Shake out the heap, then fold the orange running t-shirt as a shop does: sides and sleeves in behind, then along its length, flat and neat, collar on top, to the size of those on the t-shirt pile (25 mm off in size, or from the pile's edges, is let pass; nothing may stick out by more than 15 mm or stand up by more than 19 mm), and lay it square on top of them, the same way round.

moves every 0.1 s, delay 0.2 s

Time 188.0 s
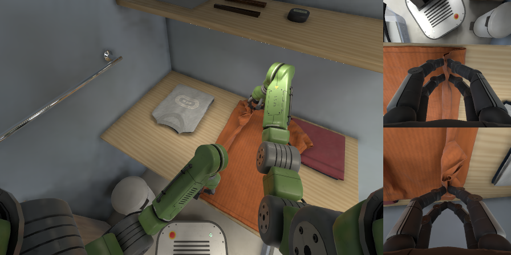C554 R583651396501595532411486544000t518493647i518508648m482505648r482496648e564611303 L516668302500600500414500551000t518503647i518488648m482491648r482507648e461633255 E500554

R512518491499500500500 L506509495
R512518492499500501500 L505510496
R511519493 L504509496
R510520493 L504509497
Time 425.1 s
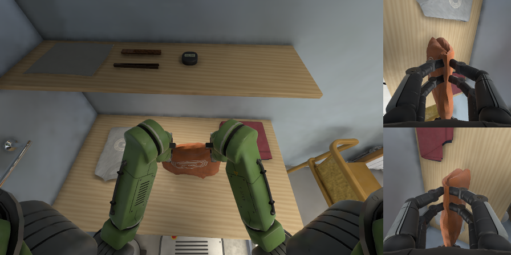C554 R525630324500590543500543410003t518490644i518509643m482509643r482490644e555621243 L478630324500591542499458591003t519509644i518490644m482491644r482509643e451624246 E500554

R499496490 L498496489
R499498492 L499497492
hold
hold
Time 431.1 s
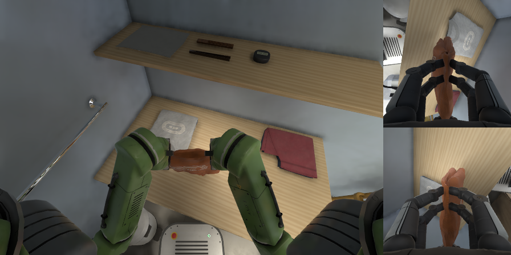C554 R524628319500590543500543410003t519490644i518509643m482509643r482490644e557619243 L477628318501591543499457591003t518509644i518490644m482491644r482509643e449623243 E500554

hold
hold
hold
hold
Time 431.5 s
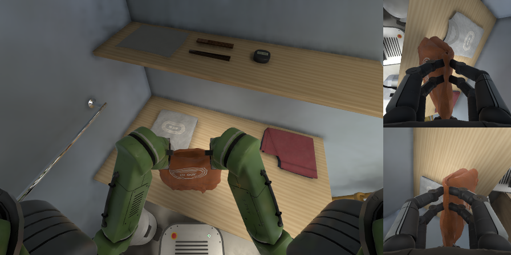C554 R524629318500591542500542409003t519490644i518509643m482509643r482490644e556619240 L477628318500591542499458591003t518509644i518490644m482491644r482509643e448623241 E500554

Le502504502
R499500500 L499500500
R497500502 L497500503e503503503
R494500503500501500500 L494500505499501500500e503502502
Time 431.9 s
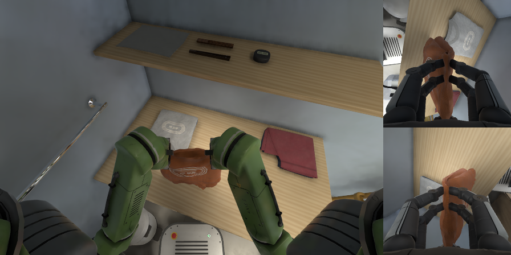C554 R524628318500591542500542409003t519490644i518509643m482509643r482490644e556619241 L477628318501591542500458591003t518509644i518490644m482491644r482509643e449623243 E500554

R490500503499502500500 L490500506499502500500e503501502
R487500504499502500500 L486500508500502500500e504500502
R484499505499502500500 L484500509500502500500e504501504
R482500505499503500500 L482500510499503501500e504501505
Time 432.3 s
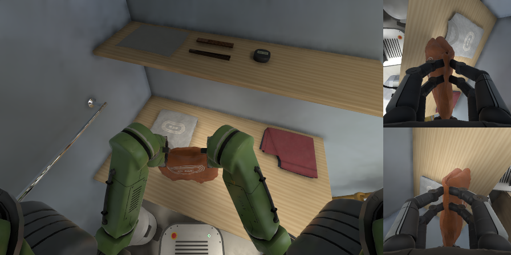C554 R520628320501591541498542409003t519490644i518509643m482509643r482490644e555618244 L473628321502591541502459591003t518509644i518490644m482491644r482509643e450624243 E500554

R481500506499503501500 L482500511499503501500
R482501506499503501500 L481501511499503500500
R482501506499503500500 L482501511499503500500
R481501505499503500500 L482501511499503500500
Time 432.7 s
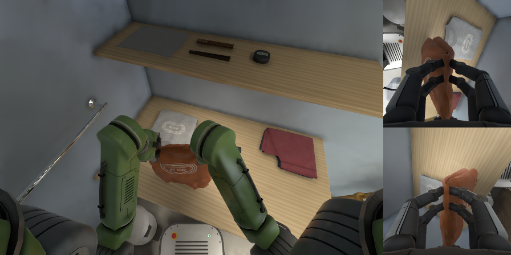C554 R512629322503592540494540409003t519490644i518509643m482509643r482490644e551617250 L465629325503592540506460592003t518509644i518490644m482491644r482509643e452625246 E500554

R481500505499503501500 L482500510500503501500
R482500505499503501500 L481501510500503501500
R481501504499503501500 L481501510499503500500
R481501504499503500500 L482501510499503500500
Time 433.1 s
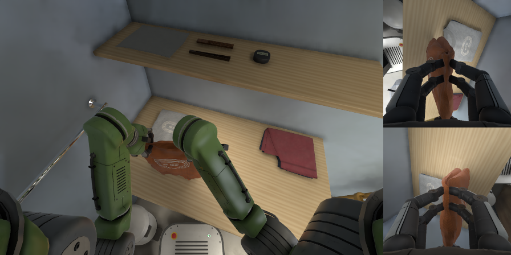C554 R504630325504592538489538408003t519490644i518509643m482509643r482490644e545616255 L458630330504592538511461592003t519509644i518490644m482491644r482509643e453624249 E500554

R481501505499503500500 L482501510499503501500
R481501504499503501500i500461471 L482501510499503501500
R481501504499503501500 L482501510499503501500
R481501504499503501500 L482501510499503501500
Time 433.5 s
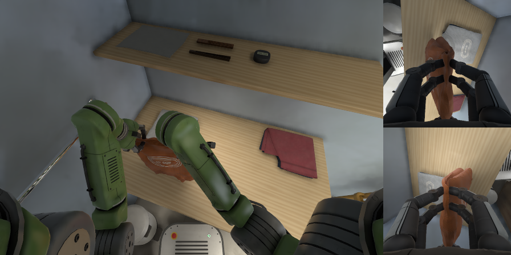C554 R496631327506593536485537408003t519490644i518509643m482509643r482490644e539614260 L450631335506593536515463592003t519509644i518490644m482491644r482509643e452622254 E500554

R481501504498503501500 L482501509499504500500
R481502504498503501500 L482502509499504500500
R481503503499503501500 L482502509499503501500
R481502503499504501500 L482502510499503501500
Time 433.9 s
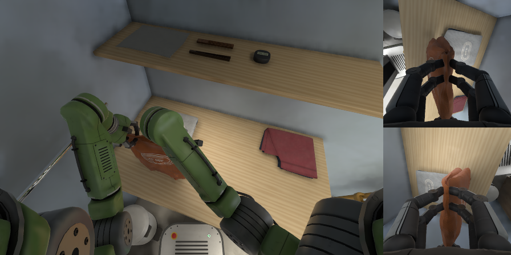C554 R488632329507594533480534408003t518490644i518509643m482509643r482490644e533612265 L442632339508594534520465592003t519509644i518490644m482491644r482509643e450621259 E500554

R482502504498504501500 L482502509498503501500
R482502504498503501500 L483503509498503501500
R483503503499503501500 L485502508499503501500
R486502502499503501500 L488501506500503501500
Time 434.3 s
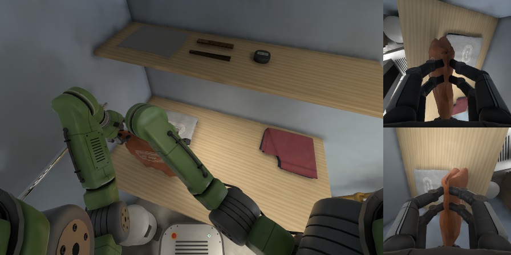C554 R480633331509595530475532408003t518490644i518509643m482509643r482490644e526611269 L434633344509595530524468592003t519509644i518490644m482491644r482509643e448618264 E500554

R491501501 L491501504500502501500
R494500500500501501500 L495500502
Re500491500 L498499500500501500500e499492499
Re502490499
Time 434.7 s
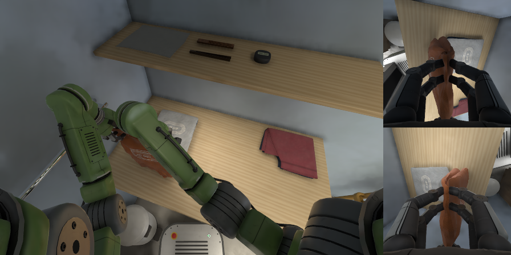C554 R475634332509595529472531409003t518490644i518509643m482509643r482490644e523610271 L430634346509595530527469591003t519509644i518490644m482490644r482509643e446618267 E500554

hold
hold
hold
hold
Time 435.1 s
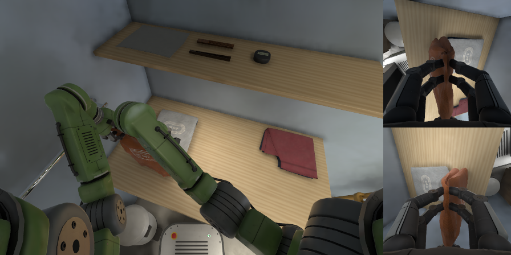C554 R474634332509595529472531409003t518490644i518509643m482509643r482490644e523610271 L429634346509595529528469591003t519509644i518490644m482490644r482509643e446616266 E500554

hold
L502499499
hold
hold
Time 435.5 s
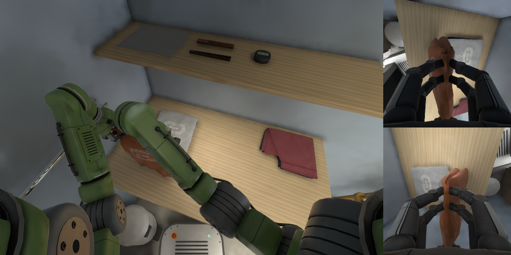C554 R474634332509595529472531409003t518490644i518509643m482509643r482490644e523610271 L430634346509595529528469591003t519509644i518490644m482490644r482509643e446616266 E500554

hold
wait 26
R502501500 L502501500
R502504501 L502503502
R503506503 L503506503
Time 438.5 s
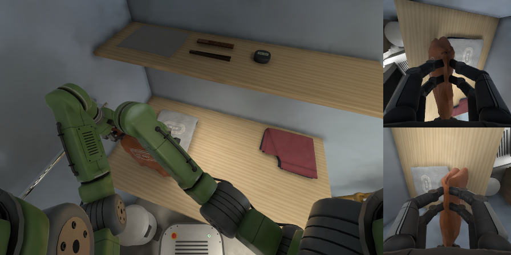C554 R474634332509595529472531409003t518490644i518509643m482509643r482490644e523610271 L430634346509595529528469591003t519509644i518490644m482490644r482509643e446616266 E500554

R504508505 L503508505
R505510506 L504510506
R505512507 L504510507
R505512508 L505511508
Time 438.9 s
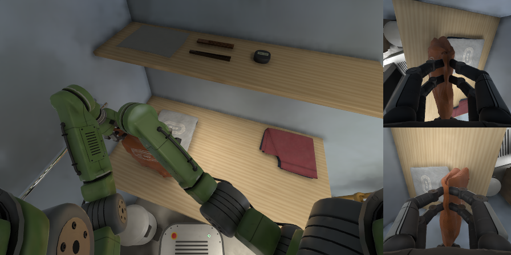C554 R475638334509595529472531409003t518490644i518509643m482509643r482490644e523613272 L430638348509595529528469591003t519509644i518490644m482491644r482509643e446619268 E500554

R505511508 L505511508
R505511508 L505510508
R505510509 L505509508
R505509509501500500500 L505509509
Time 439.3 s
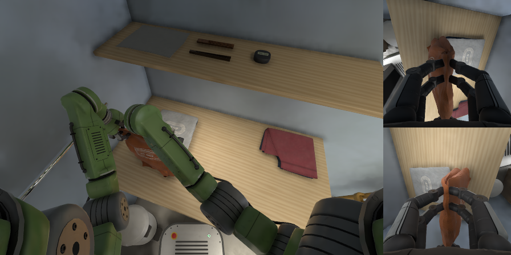C554 R477643338509595529472531409003t518490644i518509643m482509643r482490644e523617274 L432643352509595529528469591003t519509644i518490644m482491644r482509643e446621270 E500554

R505509509 L504510510
R505509510 L505509510501500500500
R505509511501500500500 L505508510
R506509511 L505508511502500500500
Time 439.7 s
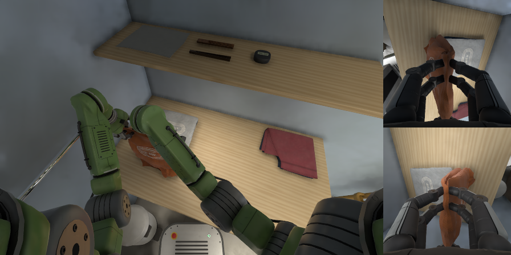C554 R479647342509595530472531409003t518490644i518509643m482509643r482490644e524619275 L433647357509595529528469591003t519509644i518490644m482491644r482509643e446623272 E500554

R506509511501501500500 L505508511
R505508511501500500500 L505508511
R505508511501500500500 L505508511
R505508511501500500500 L505508511501501500500
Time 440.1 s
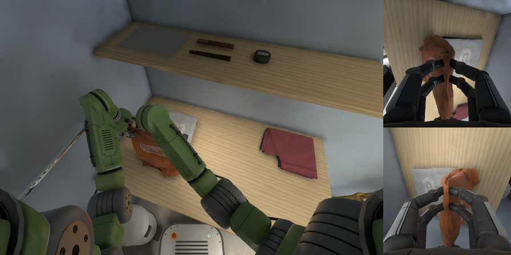C554 R480651348510595531472532410003t518490644i518509643m482509643r482490644e524622277 L435651362510595531528468591003t519509644i518490644m482491644r482509643e446625275 E500554

R505508511501500500500 L505508511
R505508511 L505508511501500500500
R505507511501500500500 L505507511502500500500
R506508511 L505508511
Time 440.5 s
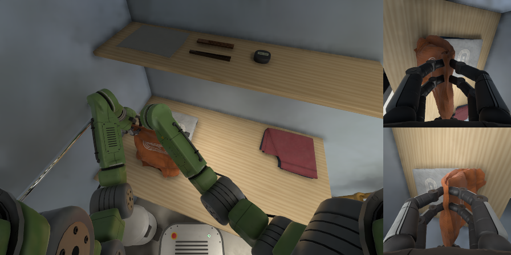C554 R482655353510594532472533410003t518490644i518509643m482509643r482490644e524623279 L437655367510595531528467590003t519509644i518490644m482491644r482509643e446626278 E500554

R505508511501500500500 L505508511
R505507511502500500500 L505508511501500500500
R505508511 L505507511
R505507511 L504508511501500500500
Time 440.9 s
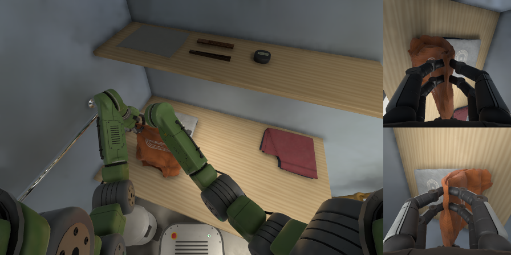C554 R484659358511594532472534410003t518490644i518509643m482509643r482490644e524624281 L439659372510594532528466590003t519509644i518490644m482491644r482509643e446627281 E500554

R505508511501500500500 L504507511
R505508512 L505507511502500500500
R505507512 L505507511
R505507511501500500500 L505507512
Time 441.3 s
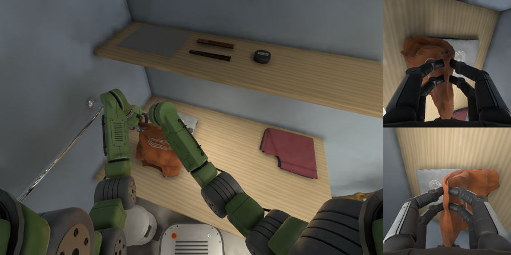C554 R485663364511593534473536411003t518490644i518509643m482509643r482490644e524624284 L440663377510594533528465590003t519509644i518490644m482491644r482509643e447627284 E500554

R505507511 L505507511501500500500
R505507510 L505506510
R504505509501500500500 L504505509
R503503506 L503504506501500500500
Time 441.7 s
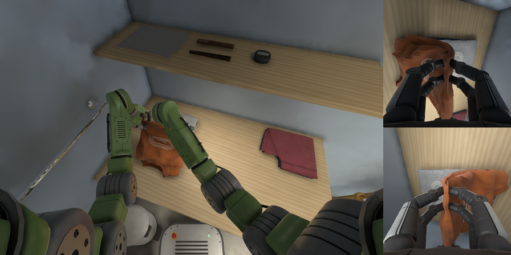C554 R487666369511593534473536411003t518490644i518509643m482509643r482490644e524624286 L442666383511593534528464589003t519509644i518490644m482491644r482509643e447627287 E500554

R503502504 L502501504
Re502488499
Re502488498 L501499500
L501499499
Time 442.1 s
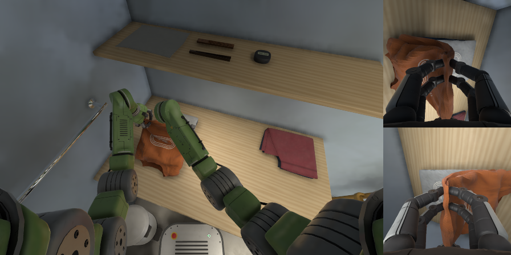C554 R488668372511593535473537411003t518490644i518509643m482509643r482490644e524623287 L443668386511593535528463589003t519509644i518490644m482491644r482509643e447626289 E500554

hold
hold
hold
hold
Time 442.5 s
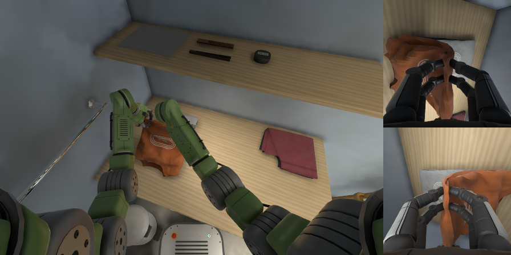C554 R488668372511593535473537411003t518490644i518509643m482509643r482490644e524622287 L443668386511593535528463589003t519509644i518490644m482491644r482509643e447626289 E500554

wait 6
R500499498 L500499497
R500499496 L499499496 B502499500
R499499494 L499499494 B504499499
R499500492 L499499492 B507499499
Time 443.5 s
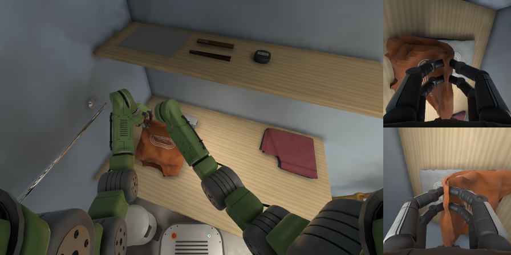C554 R488668371511593535473537411003t518490644i518509643m482509643r482490644e525622287 L442668385511593535528463589003t519509644i518490644m482491644r482509643e447627288 E500554

R498500491 L498500491 B508498498
R497499490 L496499490 B509497498
R496499489 L496499488 B511497498
R496499486 L496498486500499500500 B512497498
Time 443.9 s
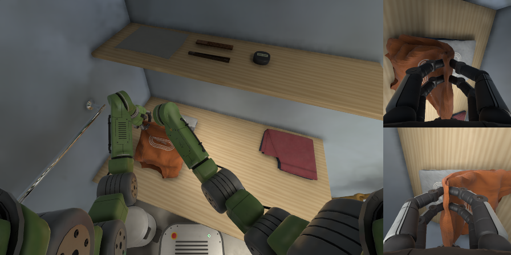C554 R486668368511593535473537411003t518490644i518509643m482509643r482490644e525623285 L441668382511593535527463589003t519509644i518490644m482491644r482509643e447628285 E500554

R496500485500499500500 L496500484 B513497498
R495499485 L495499483 B514496498
R495499483 L494499483 B515496497
R495499483 L494499483 B516496497
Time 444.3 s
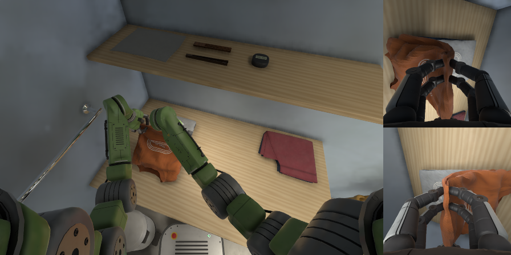C554 R484668363511593536474537411003t518490644i518509643m482509643r482490644e525624281 L439668376510593536526463589003t519509644i518490644m482491644r482509643e447630280 E500554

R495500483e502499490 L495499482500499500500e500503494 B516496497
R494499483500499501500 L494500481 B516496497
R494500482 L494500481 B516496497
R495499481 L494499481 B516496497
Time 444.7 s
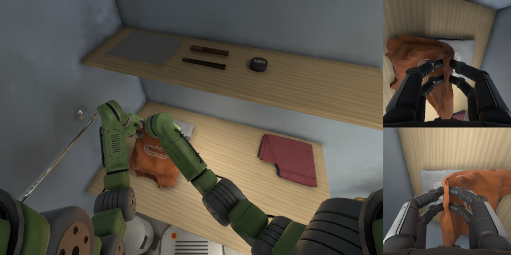C554 R481668356510593536474537411003t518490644i518509643m482509643r482490644e526625277 L436669369510593536526463589003t519509644i518490644m482491644r482509643e447632274 E500554

R495499482 L494498482 B516496497
R495499484500500500500 L495499482 B515496497
R495500485 L495499484500499500500 B514496498
R496500485500499500500 L495500485 B513496498
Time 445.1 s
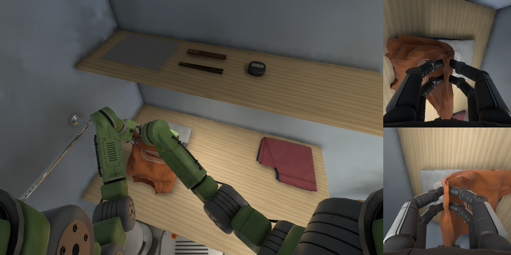C554 R478668349510593536475537411003t518490644i518509643m482509643r482490644e526626273 L433669361510593536526463589003t519509644i518490644m482491644r482509643e447634268 E500554

R496499486 L496499485 B513497498
R497499487 L497499486 B512497498
R497499489 L497499489 B510498498
R498499491 L497500491 B508498498
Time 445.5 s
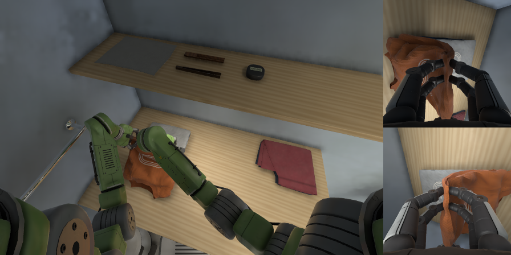C554 R476669343510593536476537411003t518490644i518509643m482509643r482490644e527627271 L431668356510593536525462589003t519509644i518490644m482491644r482509643e448634263 E500554

R498499492 L498499492 B506498499
R499499493 L499499493 B505499499
R500499495 L500498495 B503499500
L500498497
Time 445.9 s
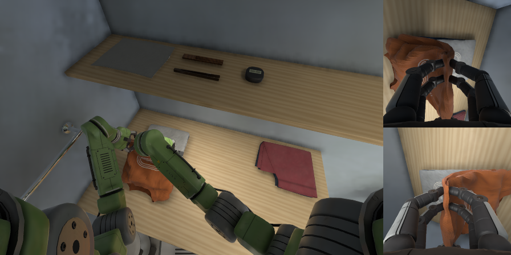C554 R475668340510593536476537411003t518490644i518509643m482509643r482490644e527627269 L430669352510593536525463589003t519509644i518490644m482491644r482509643e448635261 E500554

hold
hold
hold
hold
